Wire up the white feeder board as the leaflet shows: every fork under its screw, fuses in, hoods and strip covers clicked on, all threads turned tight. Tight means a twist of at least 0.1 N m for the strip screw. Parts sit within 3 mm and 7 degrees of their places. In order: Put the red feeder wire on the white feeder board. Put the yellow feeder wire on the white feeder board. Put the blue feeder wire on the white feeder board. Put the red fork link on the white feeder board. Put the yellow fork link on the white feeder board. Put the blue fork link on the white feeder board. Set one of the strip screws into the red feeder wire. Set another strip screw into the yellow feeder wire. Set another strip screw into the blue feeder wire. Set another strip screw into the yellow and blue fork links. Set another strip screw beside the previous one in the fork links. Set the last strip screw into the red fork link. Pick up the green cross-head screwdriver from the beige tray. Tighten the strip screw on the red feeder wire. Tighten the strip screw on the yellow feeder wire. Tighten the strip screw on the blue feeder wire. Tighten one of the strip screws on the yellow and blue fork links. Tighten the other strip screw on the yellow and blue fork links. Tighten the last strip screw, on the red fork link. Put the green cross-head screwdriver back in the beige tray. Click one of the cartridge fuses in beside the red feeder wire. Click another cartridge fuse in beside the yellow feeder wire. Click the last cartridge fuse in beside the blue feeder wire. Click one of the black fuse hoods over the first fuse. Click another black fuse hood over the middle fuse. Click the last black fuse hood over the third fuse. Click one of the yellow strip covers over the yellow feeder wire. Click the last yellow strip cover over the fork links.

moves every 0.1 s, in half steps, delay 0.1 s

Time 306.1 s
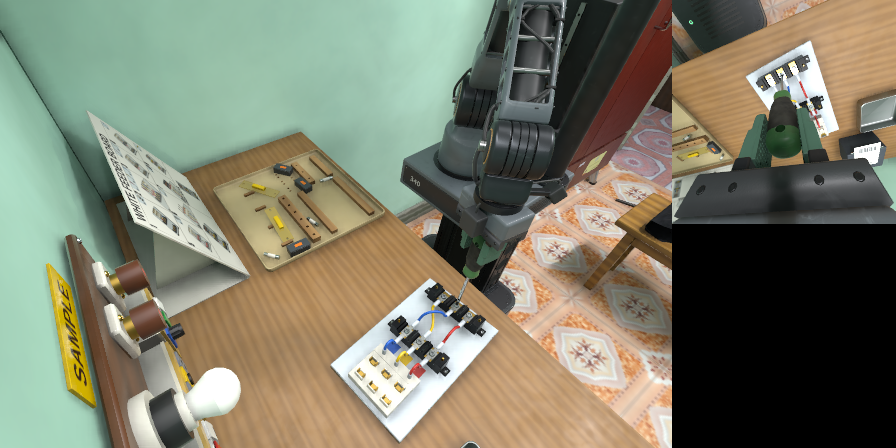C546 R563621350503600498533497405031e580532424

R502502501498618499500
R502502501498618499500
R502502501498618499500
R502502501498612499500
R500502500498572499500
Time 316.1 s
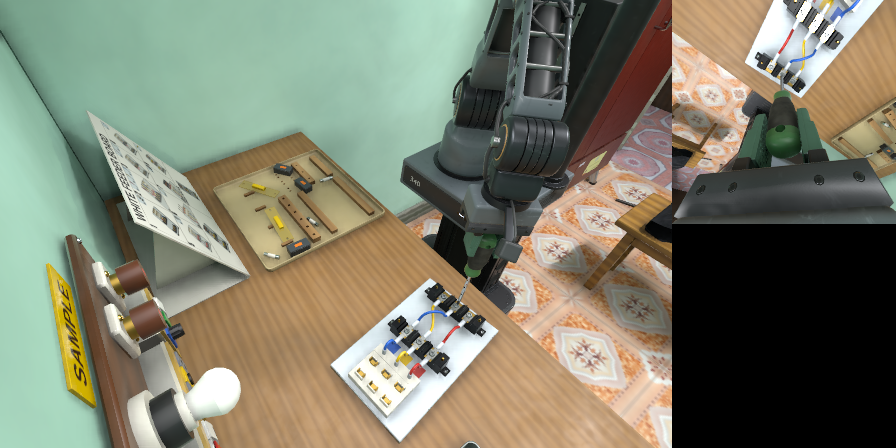C546 R564620350497600498400497495031e582531425

R498498499500378500500
R498500499500378500500
R498500499500378500500
R498498499500376500500
R498500499500386500500
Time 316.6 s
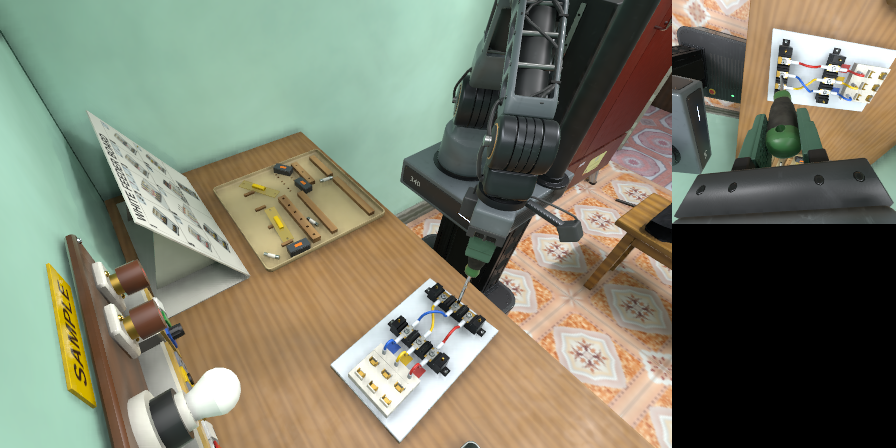C546 R563620350501600496461497408031e581531425

R498508499500426500500
R500514500500480500500
R502510501500544500500
R502504501500590500500
R502504501500612500500
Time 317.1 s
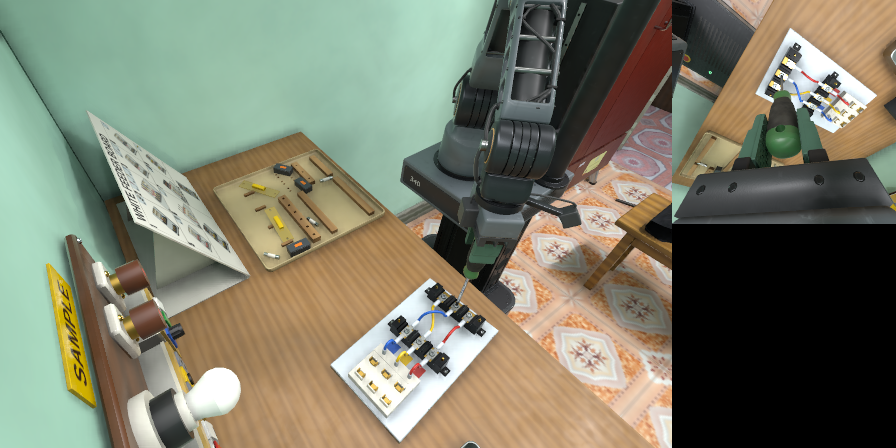C546 R563622350501600496481497402031e581532424

R502504501498618499500
R502504501498618499500
R502504501498618499500
R503504500498616499500
R503504500498618499500
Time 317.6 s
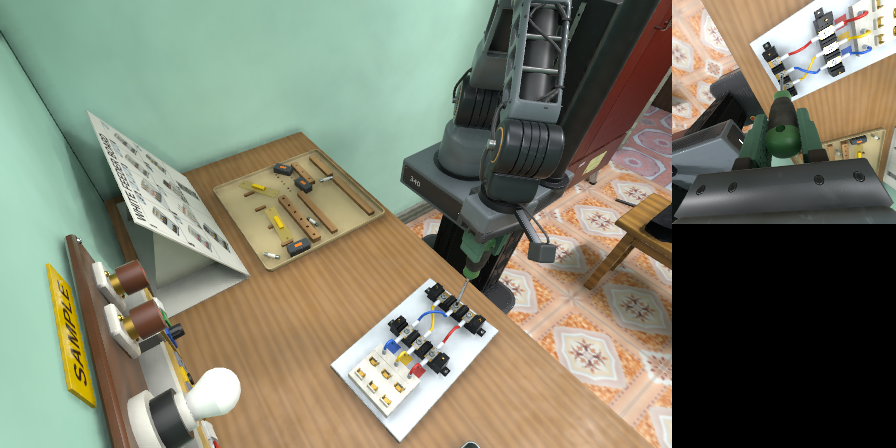C546 R564622350497600497405496469031e582531425

R501504498498618499500
R502504497498620499500
R502504497498618499500
R500504497498618499500
R500504497498618499500
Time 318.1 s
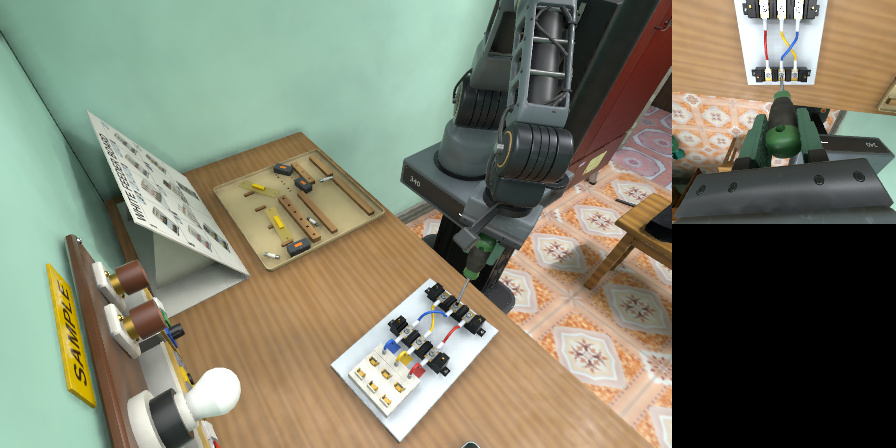C546 R564622350496600501427496568031e582532423

R500504497498620499500
R500504497497618500500
R500504497497618500500
R498504496497620500500
R498504496497620500500
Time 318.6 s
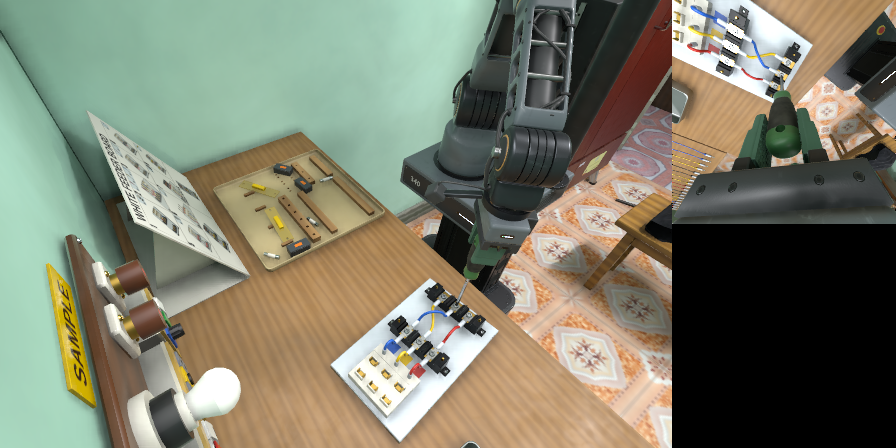C546 R564622350499600504525496597031e581533421

R497504498497618500500
R497504498497618500500
R497504498499618502500
R498504499499610502500
R497504500499570502500
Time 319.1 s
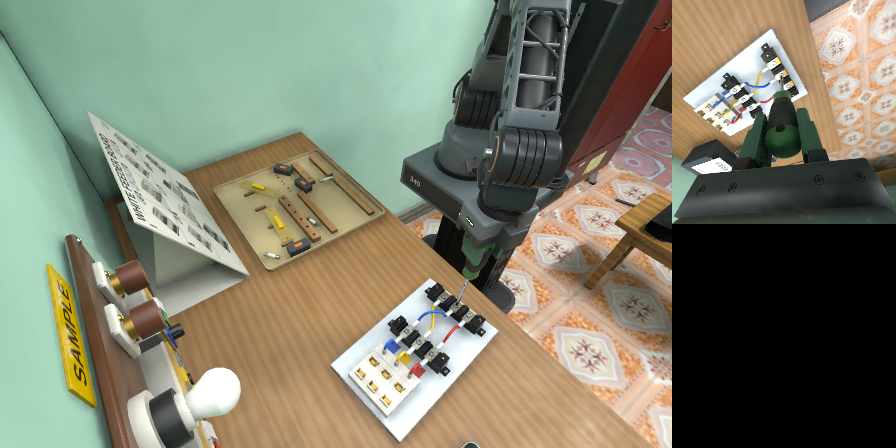C546 R564622349503600504597496525031e580533421

R497504500497528500500
hold
hold
R501496498499476502500
R501488498499446502500
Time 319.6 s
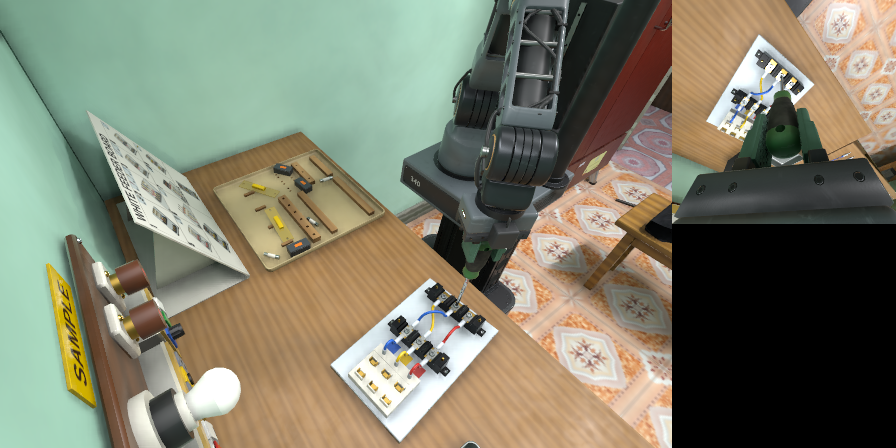C546 R564622349504600502600496506031e580533421

R501488498500414500500
R500494500500390500500
R502500501500380500500
R502500501500378500500
R500500503502378501500
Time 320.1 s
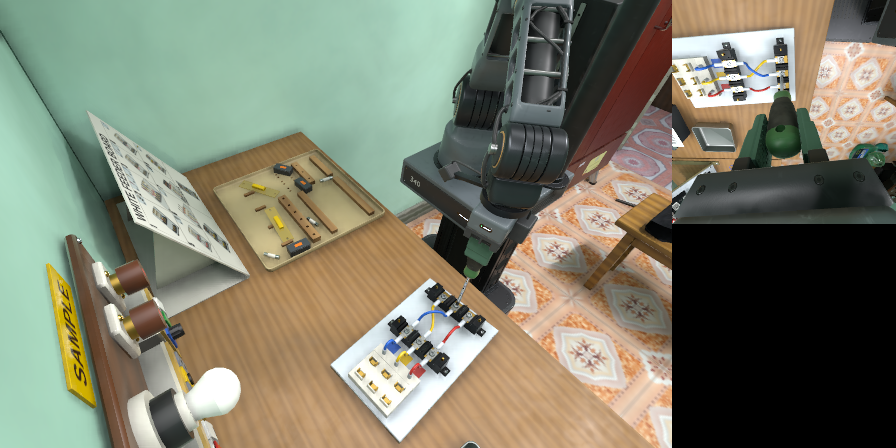C546 R564620349500600503558497582031e581533422

R500500503502378501500
R502498501500378500500
R500498503500378500500
R500500503500378500500
R500500503500378500500
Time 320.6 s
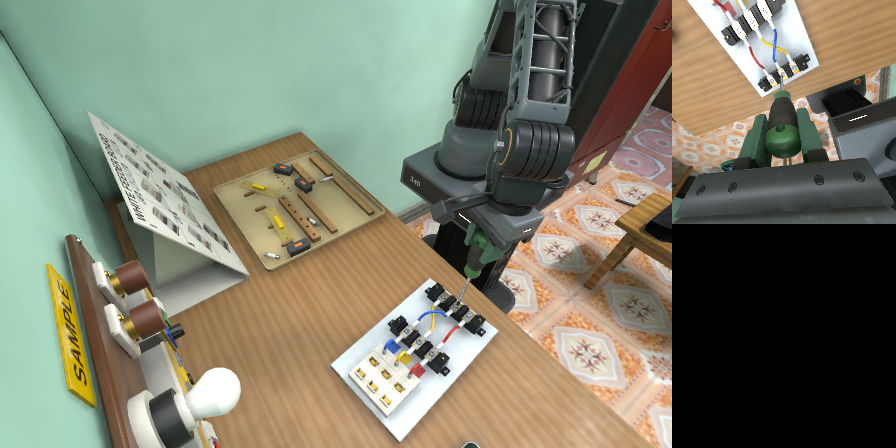C546 R564620350496600501452497588031e582532423

R499498502502376501500
R496498502502376501500
R496500502500378500500
R499500502500378500500
R500500500500378500500
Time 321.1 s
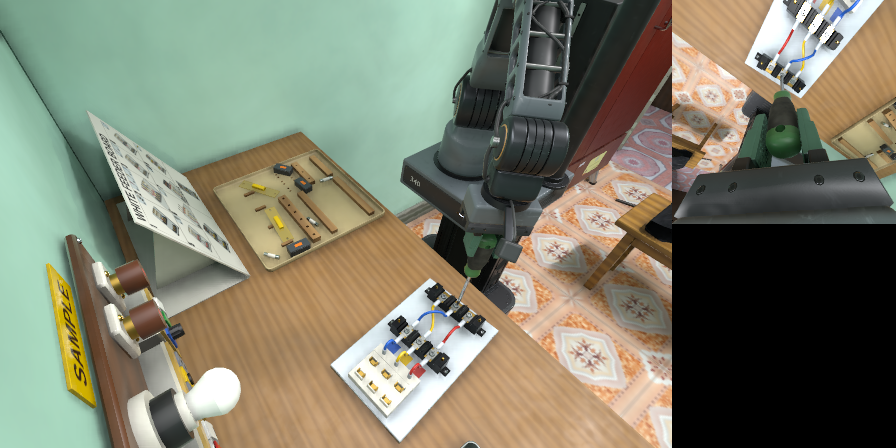C546 R564620350497600497400497495031e582531425

R498500499502376501500
R496500499502378501500
R497498500500378500500
R498498499500378500500
R498500499500386500500
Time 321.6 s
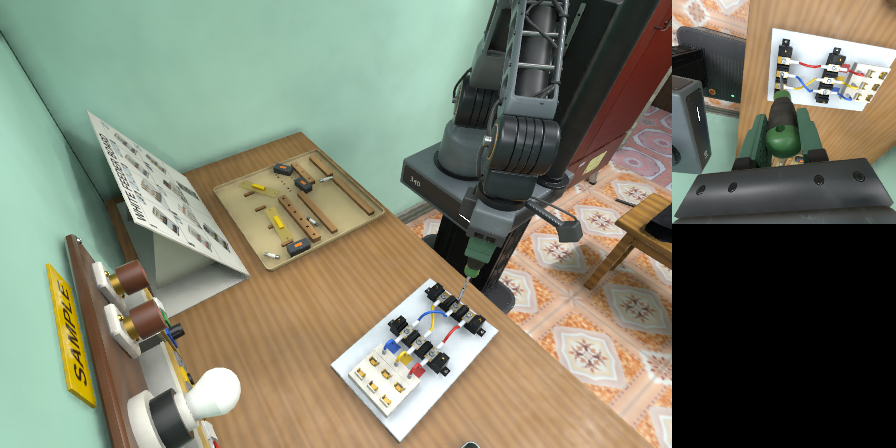C546 R563620350501600496461497408031e581531425

R498508499500426500500
R500514500500478500500
R502510501500542500500
R502504501500590500500
R502504501500614500500
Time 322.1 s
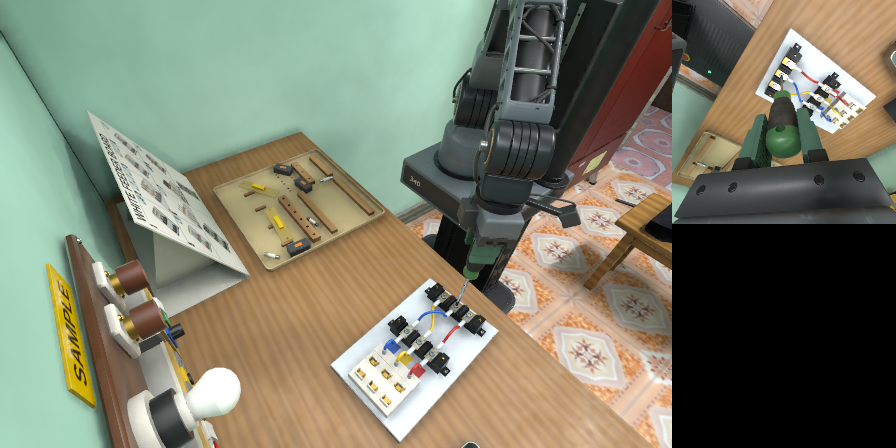C546 R563622350501600496482497402031e581532424

R502504501500618500500
R502504501498618499500
R502504501498620499500
R503504500498618499500
R503504500498620499500
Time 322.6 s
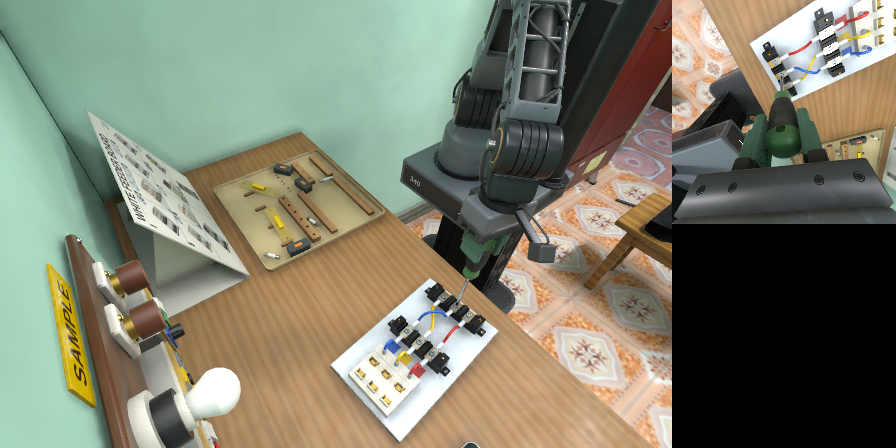C546 R564622350497600497405496468031e582532425

R501504498498620499500
R501502498498618499500
R502504497498618499500
R502504497498618499500
R500504497498618499500
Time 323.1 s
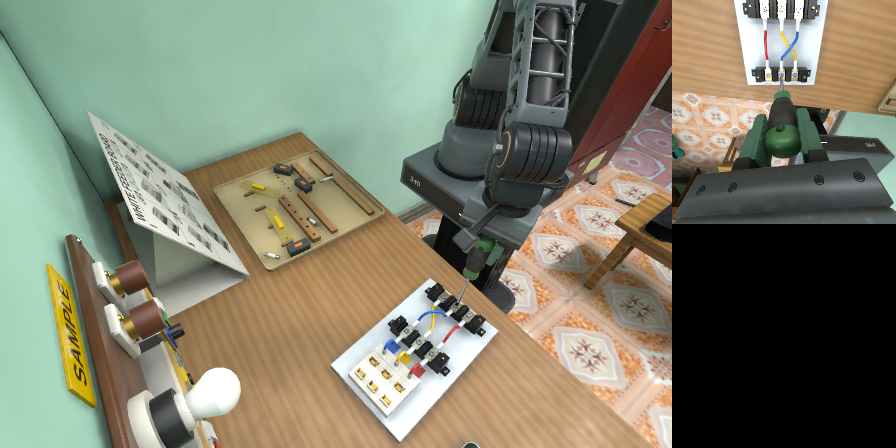C546 R564622350496600501427496568031e582532423

R500504497497620500500
R500504497497620500500
R500504497497618500500
R498504496497618500500
R497504498497618500500
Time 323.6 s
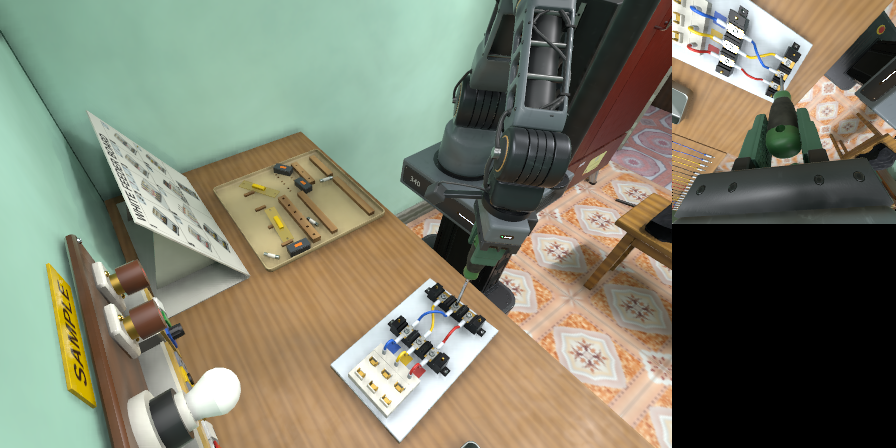C546 R564622350499600504525496597031e581533421

R497504498497618500500
R497504498499620502500
R498504499499620502500
R497504500499612502500
R497504500499572502500
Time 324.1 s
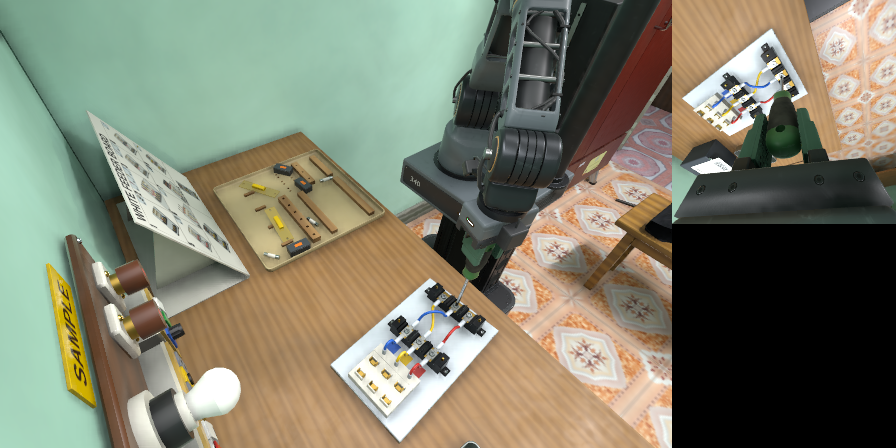C546 R564622349503600503597496526031e580533421

hold
hold
hold
R500496500499476502500
R500488500499448502500
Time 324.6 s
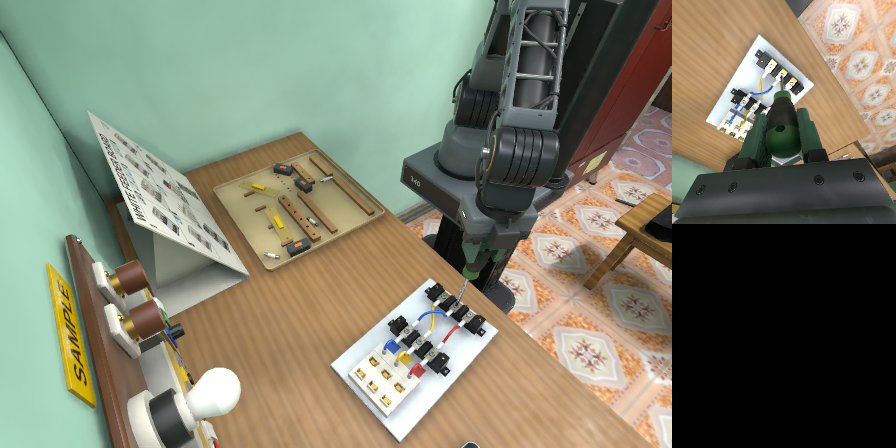C546 R564622349503600503600496506031e580533421

R500488500500416500500
R500494500500390500500
R503500500500380500500
R502500501500378500500
R502500501500378500500
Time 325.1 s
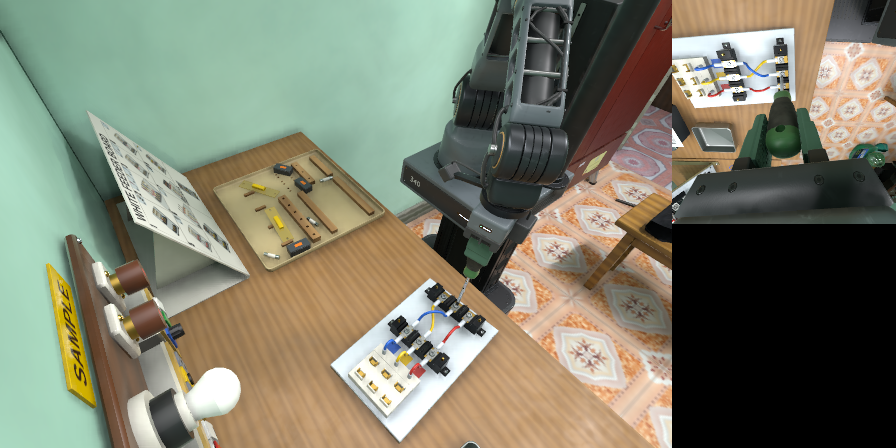C546 R564621349500600504558497581031e581533422

R502500501502378501500
R500498503502378501500
R500498503500378500500
R499500504500376500500
R500500503500376500500
